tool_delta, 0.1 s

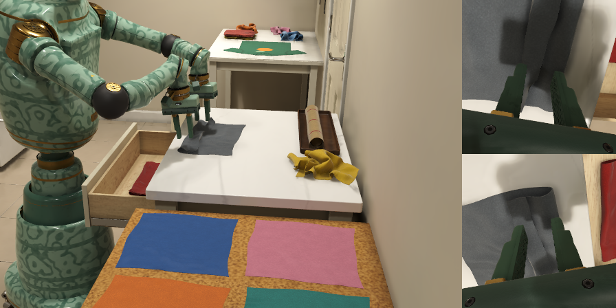R -135 579 1553, 12 99 -2, -98 12 13, 27. L -89 584 1738, 8 100 -2, -95 8 29, 28. Base. Camera 1461, 1 38 92, 100 -2 0

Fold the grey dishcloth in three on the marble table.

R499505502495500502500 L484515499499499491500 B500500500
